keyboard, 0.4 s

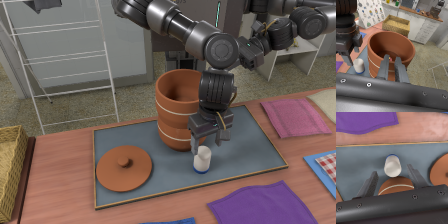R 108 560 472, -1 100 0, -91 -1 -41, 68. L 148 418 652, -87 37 -31, -34 0 94, 14. Base. Camera 1572, 0 67 74, 100 0 0

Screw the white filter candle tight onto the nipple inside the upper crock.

R> f7 w2
